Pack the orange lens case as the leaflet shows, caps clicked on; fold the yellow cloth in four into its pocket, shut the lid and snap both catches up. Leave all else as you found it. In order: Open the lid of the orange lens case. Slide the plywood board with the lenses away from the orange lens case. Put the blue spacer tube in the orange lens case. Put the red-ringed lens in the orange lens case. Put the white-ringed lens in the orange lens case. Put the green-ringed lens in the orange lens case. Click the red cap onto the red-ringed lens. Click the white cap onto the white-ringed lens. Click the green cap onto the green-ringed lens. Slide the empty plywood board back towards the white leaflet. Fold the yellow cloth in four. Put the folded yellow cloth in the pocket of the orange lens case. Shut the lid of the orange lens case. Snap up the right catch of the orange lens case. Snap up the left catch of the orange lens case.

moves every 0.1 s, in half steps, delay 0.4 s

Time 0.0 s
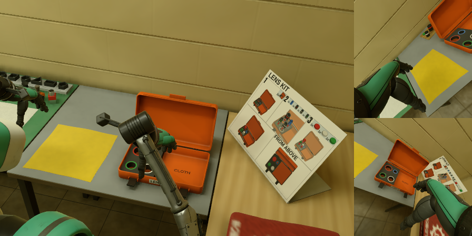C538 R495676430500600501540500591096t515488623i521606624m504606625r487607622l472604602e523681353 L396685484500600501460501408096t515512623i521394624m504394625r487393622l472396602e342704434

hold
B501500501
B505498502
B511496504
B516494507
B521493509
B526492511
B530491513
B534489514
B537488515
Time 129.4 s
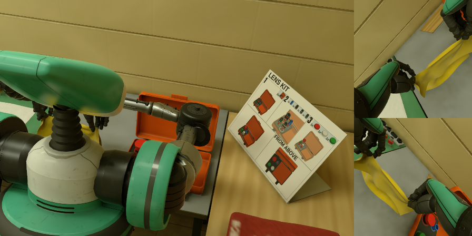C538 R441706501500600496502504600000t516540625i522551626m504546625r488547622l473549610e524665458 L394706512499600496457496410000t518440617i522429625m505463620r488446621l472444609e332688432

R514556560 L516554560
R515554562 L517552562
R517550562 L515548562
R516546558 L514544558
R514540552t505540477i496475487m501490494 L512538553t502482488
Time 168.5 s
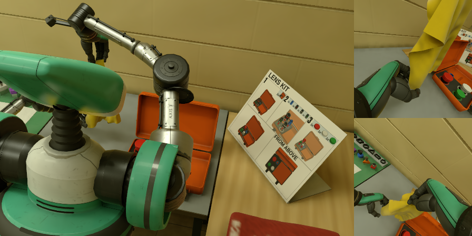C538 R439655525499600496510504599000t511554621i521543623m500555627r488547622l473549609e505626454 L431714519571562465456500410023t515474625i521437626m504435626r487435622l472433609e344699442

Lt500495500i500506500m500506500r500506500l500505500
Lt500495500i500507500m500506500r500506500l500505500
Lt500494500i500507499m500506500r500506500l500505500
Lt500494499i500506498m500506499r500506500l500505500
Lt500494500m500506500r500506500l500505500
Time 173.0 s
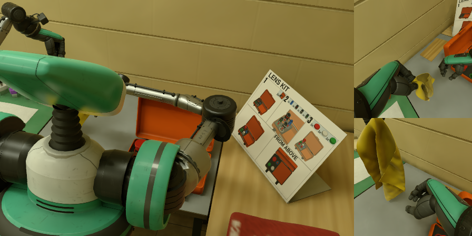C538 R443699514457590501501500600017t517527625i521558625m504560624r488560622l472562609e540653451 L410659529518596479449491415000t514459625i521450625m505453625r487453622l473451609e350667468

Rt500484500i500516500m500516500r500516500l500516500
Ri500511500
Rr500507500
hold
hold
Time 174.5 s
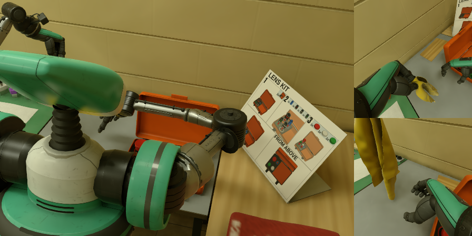C538 R446707509450587499499500600059t515510625i521584625m504584625r487585622l472587609e547660446 L410659529518596479449491415000t514459625i521450625m505453625r487453622l473451609e350667468

hold
hold
hold
hold
hold
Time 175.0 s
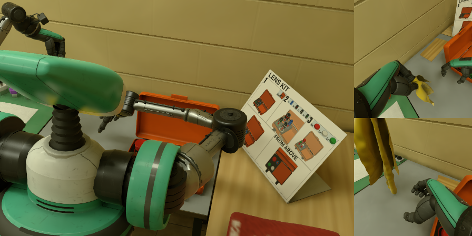C538 R446707509450587499499500600059t515510625i521584625m504584625r487585622l472587609e547660446 L410659529518596479449491415000t514459625i521450625m505453625r487453622l473451609e350667468

hold
hold
hold
hold
hold
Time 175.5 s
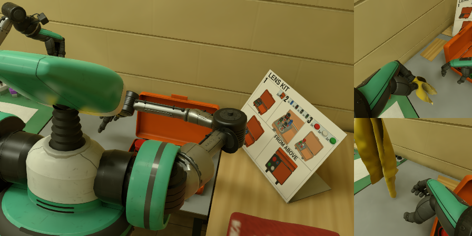C538 R446707509450587499499500600059t515510625i521584625m504584625r487585622l472587609e547660446 L410659529518596479449491415000t514459625i521450625m505453625r487453622l473451609e350667468

hold
hold
hold
hold
hold
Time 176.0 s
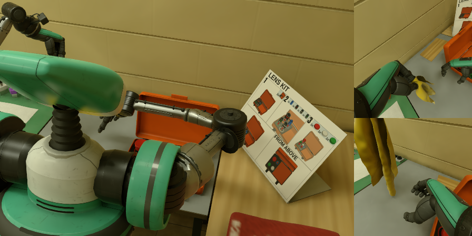C538 R446707509450587499499500600059t515510625i521584625m504584625r487585622l472587609e547660446 L410659529518596479449491415000t514459625i521450625m505453625r487453622l473451609e350667468

hold
hold
hold
hold
hold
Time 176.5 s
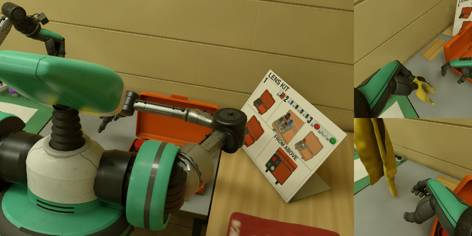C538 R446707509450587499499500600059t515510625i521584625m504584625r487585622l472587609e547660446 L410659529518596479449491415000t514459625i521450625m505453625r487453622l473451609e350667468

hold
hold
hold
hold
hold
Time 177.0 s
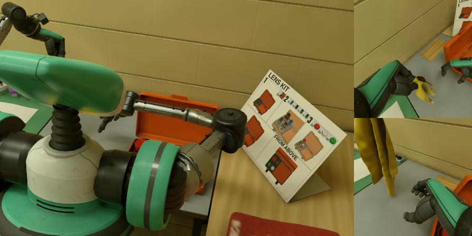C538 R446707509450587499499500600059t515510625i521584625m504584625r487585622l472587609e547660446 L410659529518596479449491415000t514459625i521450625m505453625r487453622l473451609e350667468

hold
hold
hold
hold
hold
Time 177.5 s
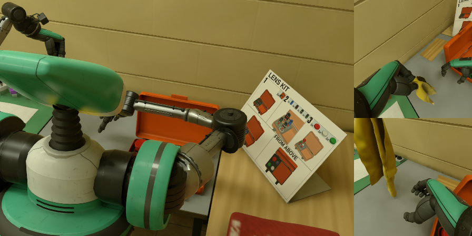C538 R446707509450587499499500600059t515510625i521584625m504584625r487585622l472587609e547660446 L410659529518596479449491415000t514459625i521450625m505453625r487453622l473451609e350667468

hold
hold
hold
R495494505501512504500t500503500i500498500m500498500r500498500l500499500 L497500497500484502500
R490488511502526510500t500505500m500499500r500494500l500494500 L495500495500470502500
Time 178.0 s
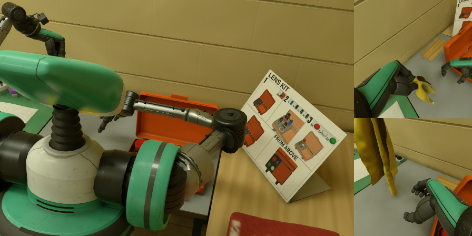C538 R446707509450587499499500600059t515510625i521584625m504584625r487585622l472587609e547660446 L410659529518596479449491415000t514459625i521450625m505453625r487453622l473451609e350667468

R484486512505532511500t501518498i500491500m500496500 L494500491502464500500
R482486512505532511500t500504500i500495500m500496500r500497500l500498500 L494500491502464500500
R482484512505532511500t500502500i500495500m500495500r500496500l500497500 L494500491500464500500
R484484512505532511500t500499500i500496500m500495500r500495500l500496500e475510516 L494500493498464500500
R484484512505532513500t500501500m500495500r500495500l500497500e471508517 L496500493500464500500
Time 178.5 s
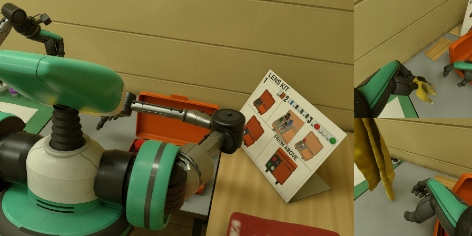C538 R445706511447584506511499599054t515513625i521582625m504583625r487581622l472583610e546661447 L409659528520596482461491408000t514459625i521450625m505453625r487453622l473451609e348667467

R484486512505532511500t500503500i500495500m500495500r500495500l500497500e467510518 L496500493500468502500
R482486512505532511500t500503500m500495500l500496500e463512519 L497500495500480502500
R482486510505532511500t501508499i500496500m500498500r500497500l500495500e461510519 L499500496500492500500
R482486512505532511500t500501500i500499500m500498500l500500499
R484486512504530509500t500506499i500496499m500498499l500499500 L500498500
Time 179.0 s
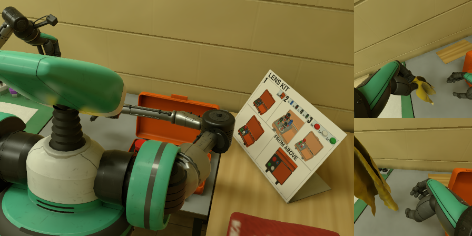C538 R441702515442578526539498592039t515520624i521574625m504575625r487575622l472578610e540665451 L408660526526596490492492401000t514459625i521450625m505453625r487453622l473451609e345667464

R489492507503518505500t501517496i500490498m500494499
Rt500498500i500501500m500499500
Ri500504501
R502498500500500500500
R500498500
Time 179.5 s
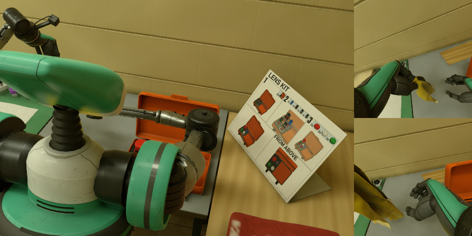C538 R436698518445571544562500578028t515526624i521568625m504570625r488571622l472574609e530668455 L408660526526596492499492400000t514459625i521450625m505453625r487453622l473451609e345667464

hold
hold
hold
hold
hold
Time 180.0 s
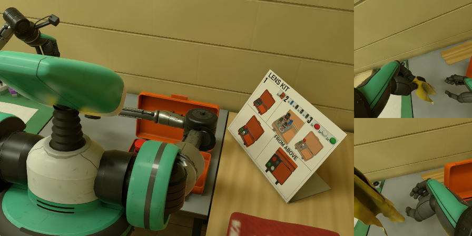C538 R436698519445571545563500577031t515523624i521570625m504570625r488571622l472573610e528668456 L408660526526596492498492400000t514459625i521450625m505453625r487453622l473451609e345667464

hold
hold
hold
hold
hold
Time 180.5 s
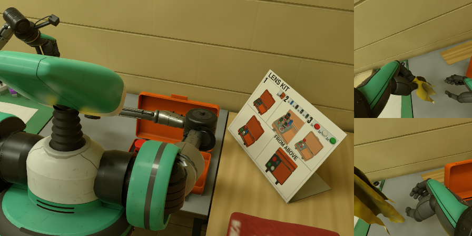C538 R436698519445571545563500578032t515523624i521570625m504570625r488571622l472573610e528668456 L408660526526596492498492400000t514459625i521450625m505453625r487453622l473451609e345667464

hold
hold
hold
hold
hold
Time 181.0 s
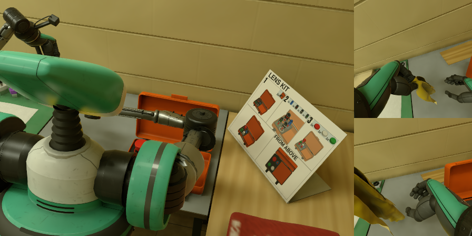C538 R436698519445571545563500578032t515523624i521570625m504570625r488571622l472573610e528668456 L408660526526596492498492400000t514459625i521450625m505453625r487453622l473451609e345667464

hold
hold
hold
hold
hold
hold
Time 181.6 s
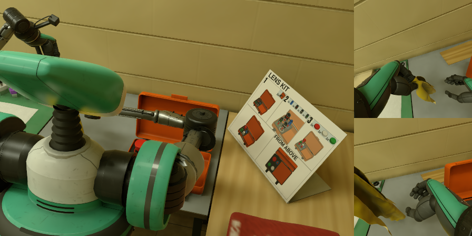C538 R436698519445571545563500578032t515523624i521570625m504570625r488571622l472573610e528668456 L408660526526596492498492400000t514459625i521450625m505453625r487453622l473451609e345667464

hold
R475500514t500501500i500498500m500498500r500498500l500498500
R451500528t500504500i500495500m500496500r500495500l500495500
R448500531r500495500e444496515
R461500528m500497500l500496500e458492512
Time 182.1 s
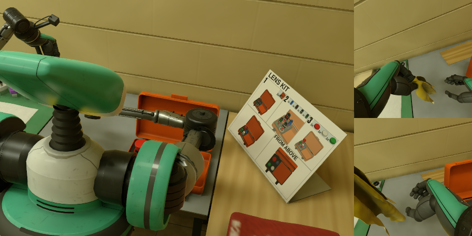C538 R436698519445571545563500578032t515523624i521570625m504570625r488571622l472573610e528668456 L408660526526596492498492400000t514459625i521450625m505453625r487453622l473451609e345667464

R469498524t500503500
R474500521t500507499i500495499m500498500
R485496514t500500501i500499500m500499500
R495500505t500505499i500497499m500498499r500496500l501496500
Rt500498501i500502501m499500501r500499500l501500500
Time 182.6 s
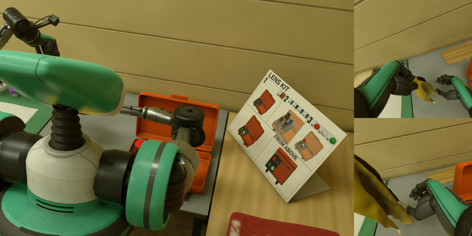C538 R427698524445571545563500578024t515527624i521565625m504566625r488566622l472569610e518667458 L408660526526596492498492400000t514459625i521450625m505453625r487453622l473451609e345667464

Rm499501500
Rr500502500
hold
hold
hold
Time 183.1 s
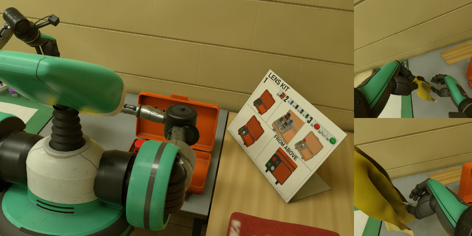C538 R423698527445571545563500578018t515531624i521563625m504564625r488564622l473566610e514668459 L408660526526596492498492400000t514459625i521450625m505453625r487453622l473451609e345667464

hold
hold
hold
hold
hold
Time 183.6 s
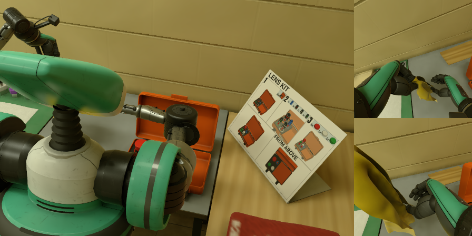C538 R423698527445571545563500578021t515529625i521565626m504565625r488565622l473567610e514668459 L408660526526596492498492400000t514459625i521450625m505453625r487453622l473451609e345667464

hold
hold
hold
hold
hold
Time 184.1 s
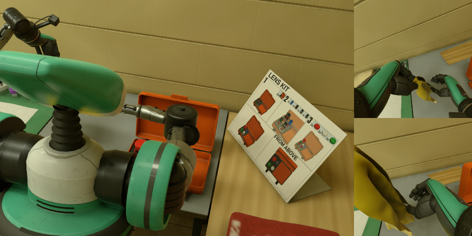C538 R423698527445571545563500578021t515529625i521565626m504565625r488565622l473567610e514668459 L408660526526596492498492400000t514459625i521450625m505453625r487453622l473451609e345667464

hold
hold
hold
hold
hold
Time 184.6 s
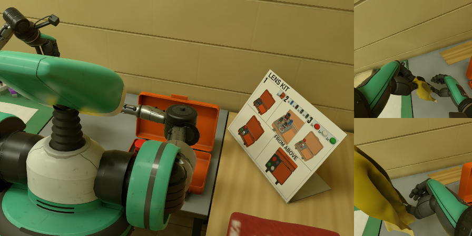C538 R423698527445571545563500578021t515529625i521565626m504565625r488565622l473567610e514668459 L408660526526596492498492400000t514459625i521450625m505453625r487453622l473451609e345667464

R495490503t500503500i500497500m500498501r500497500l500497500
R492484508t500505499i500496499m501500500r500494500l500494500
R493488506t501518495i500490497m501496499r500494500l500494500
Rt500504500i500495500m500496500
Rt499501501r500495500l500494500
Rt499497502i500499501m500496500r500495500l500494500
R500498500t500501501i500495500m500495500r500495500l500494500
Rt500504500i500495500m500495500r500494500l500494499
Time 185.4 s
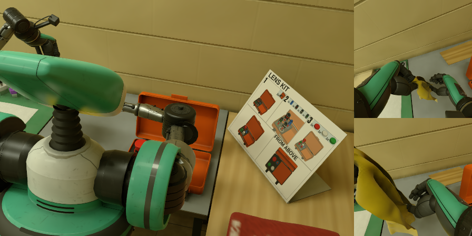C538 R422696528445571545563500578011t516536623i521560625m504564625r487560622l473562610e513667460 L408660526526596492498492400000t514459625i521450625m505453625r487453622l473451609e345667464

Rt500504500i500495500m500495500r500495500l500494500
Rt500505500i500494499m500495500r500494500l500495500
Rt500505500i500494499m500495500
Rt500506500m500495500
Rt501507499m500495500
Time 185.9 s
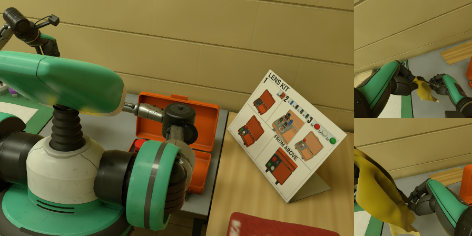C538 R422696529445571545563500578000t515539624i521553626m504556625r487552622l472553609e513667460 L408660526526596492498492400000t514459625i521450625m505453625r487453622l473451609e345667464

Rt502513495i499491497m500497498
Rt504529487i497483493m501493496
Rt506541477i496476488m501490494
Rt506540477i495477488m501491495
R509494496498496499500t506532480i494482490 L495502497500504500500
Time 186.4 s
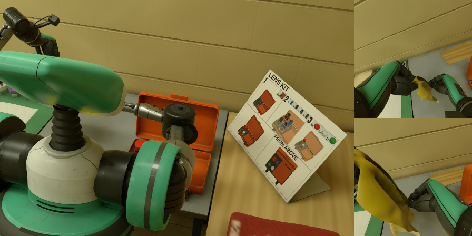C538 R422696529445571545563500578000t514541626i522552626m504550626r487548622l472549610e513667460 L408660526526596492498492400000t514459625i521450625m505453625r487453622l473451609e345667464

R528486489494490493500 L486508495502514501500
R543478484493484489500i496480489m501488494e553476491 L477512491502522501500
R548474478493480487500t506528482e559470488 L473512490503524503500
R548470476490478486500t506528482 L475512489502524501500
R543468475489478486500 L475514489504526501500
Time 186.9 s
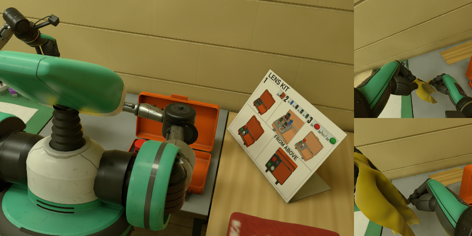C538 R423696528445572543562500579000t514554621i522547625m504550625r487547622l472549609e516666459 L407660526526596491496492400000t514459625i521450625m505453625r487453622l473451609e343667463

R538462477490476484500 L473514490504526501500
R531458474491474480500 L473512492502524501500
R523452474491472478500 L473512492502524501500
R516450472490472476500 L475512489503526503500
R512448473490472476500 L477510491502520501500
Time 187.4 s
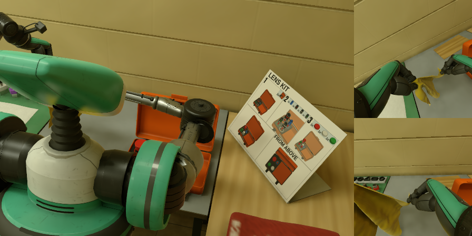C538 R434689522447580529548500588000t515554621i523547625m506550625r487547622l472549609e527660457 L401664523522597489476494403000t514459625i521451625m505453625r487453622l473451609e338667456

R510448473491472478500e501454496 L486504495502510501500
R510448473491472478500 Lt507461477
R510448473491474478500 L500498500500500500500
R509460479494480483500
R505480488496488491500
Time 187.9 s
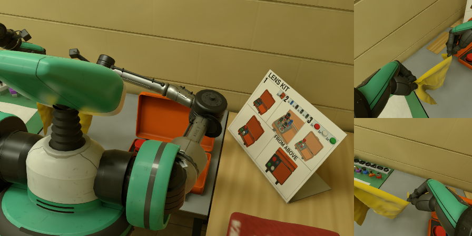C538 R440678515459591511526500597000t515554621i523547625m506550625r487547622l472549609e532651455 L395667521517598488456496410000t514459624i521451625m505453625r487453622l473451609e333666449

Ri495479489
hold
hold
hold
hold
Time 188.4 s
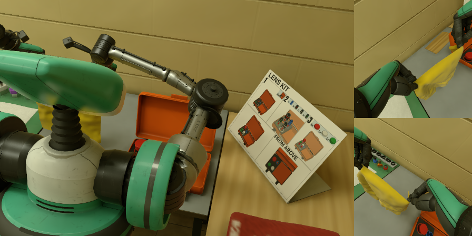C538 R442667508474596498506504600000t515554621i523548625m506550625r487547622l472549609e531642454 L394667521517598488455497411000t514459624i521451625m505453625r487453622l473451609e333666449

hold
hold
hold
hold
hold
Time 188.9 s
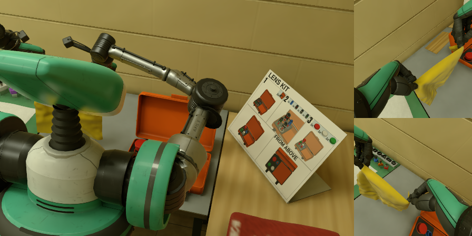C538 R442667508474596498506504600000t515554621i523548625m506550625r487547622l472549609e531642454 L395667521517598488455497411000t514459624i521451625m505453625r487453622l473451609e333666449

hold
hold
hold
hold
hold
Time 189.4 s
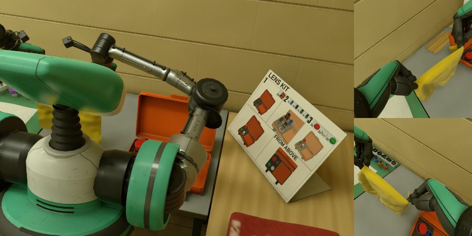C538 R442667508474596498506504600000t515554621i523548625m506550625r487547622l472549609e531642454 L395667521517598488455497411000t514459624i521451625m505453625r487453622l473451609e333666449

hold
hold
hold
hold
hold
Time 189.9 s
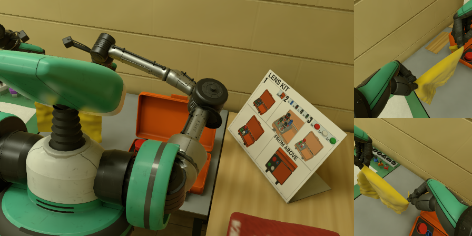C538 R442667508474596498506504600000t515554621i523548625m506550625r487547622l472549609e531642454 L395667521517598488455497411000t514459624i521451625m505453625r487453622l473451609e333666449

hold
hold
hold
hold
hold
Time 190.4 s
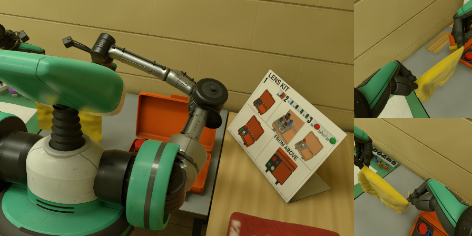C538 R442667508474596498506504600000t515554621i523548625m506550625r487547622l472549609e531642454 L395667521517598488455497411000t514459624i521451625m505453625r487453622l473451609e333666449

hold
hold
hold
hold
hold
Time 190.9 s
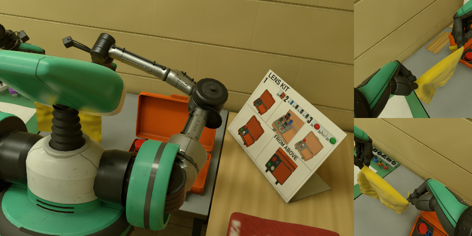C538 R442667508474596498506504600000t515554621i523548625m506550625r487547622l472549609e531642454 L395667521517598488455497411000t514459624i521451625m505453625r487453622l473451609e333666449

hold
hold
hold
hold
hold
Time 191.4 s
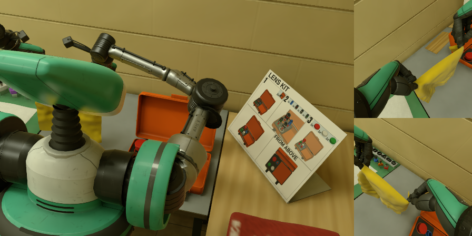C538 R442667508474596498506504600000t515554621i523548625m506550625r487547622l472549609e531642454 L395667521517598488455497411000t514459624i521451625m505453625r487453622l473451609e333666449

hold
hold
hold
hold
R505504503 L499504502
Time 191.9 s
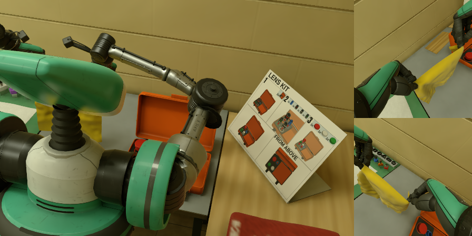C538 R442667508474596498506504600000t515554621i523548625m506550625r487547622l472549609e531642454 L395667521517598488455497411000t514459624i521451625m505453625r487453622l473451609e333666449

R504522507501504498500 L499530506
R504544516501506498500 L503560512500500502500
R504554524499506496500 L507574521
R506552534 L509570531
R509546539499504496500 L511558538500498502500
R512544542499506496500e487512507 L512548540
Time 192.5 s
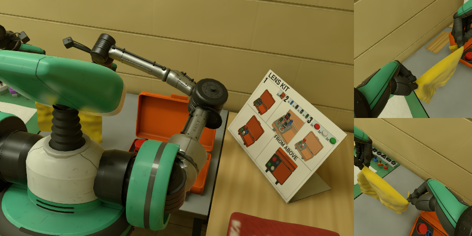C538 R443669509474597498507504600000t515554621i523548625m506550625r487547622l472549609e531643454 L395670521517598488455497411000t514459624i521451625m505453625r487453622l473451609e333666448

R512542542501506496500e489510507 L512542542503500503500e520520522
R513542544501506498500e489514507 L512540542e522520524
R511540545501506498500 L512536542
R513542544501506496500 L512538542502498501500
R513540544501506496500 L512536542
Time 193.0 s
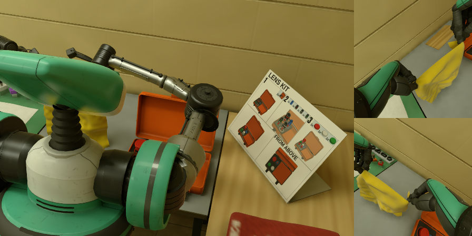C538 R444681517478597498510505599000t515554621i523548625m506550625r487547622l472549609e528648456 L397686529515598488455496411000t514459624i521451625m505453625r487453622l473451609e335672450

R513540544 L512536542502500501500
R513542544501506498500 L510536543503500503500
R513542544501506496500 L512538542
R511540545501506496500 L513536544
R513540544501506496500 L510536543502500501500
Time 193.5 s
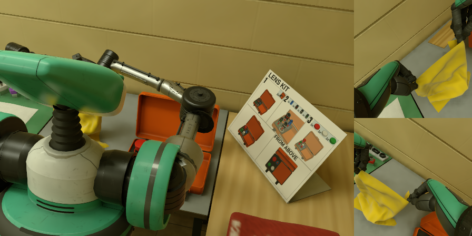C538 R447692530481598499515504599000t515554621i523548625m506549625r487547622l472549609e524653458 L400697542514598489455496411000t514459624i521451625m505453625r487453622l473451609e343679458

R512540542501506496500 L510536541
R511536538 L511532537503500503500
R506522525501504498500 L507520523
hold
R500502500
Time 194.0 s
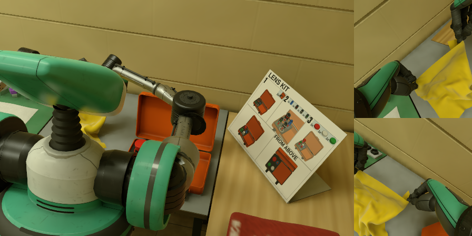C538 R450702541484599499519504598000t515554621i523548625m506549625r487547622l472549609e516657460 L403707553512599490455496411000t514459624i521451625m505453625r487453622l473451609e352683465

hold
R502502500500500500500
hold
R499492494499506502500e502490500 L498492492
R493478479500518508500e512484497 L495478479500504500500
